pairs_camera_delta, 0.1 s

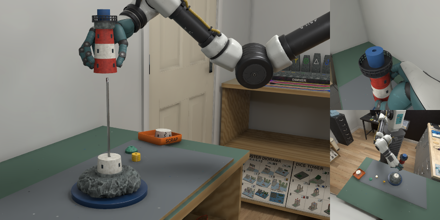R -137 -110 933, 4 87 -49, -99 -1 -11, 44, tips 14 15 124, 24 73 125, 6 74 125, -11 43 55, -22 42 51. Base. Camera 1268, 1 -97 -22

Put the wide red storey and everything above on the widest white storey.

position x=+4 y=+2 z=-11 rotation rx=-0.1 ry=+0.0 rz=+0.0 grip=-15 thumb thumb_x=+1 thumb_y=+13 thumb_z=-2 index index_x=-1 index_y=-6 index_z=-1 middle middle_x=+0 middle_y=-7 middle_z=-1 ring ring_x=+0 ring_y=+0 ring_z=+0 little little_x=+0 little_y=+0 little_z=+0 | base forward=+0 left=+0 turn_left=+0.0
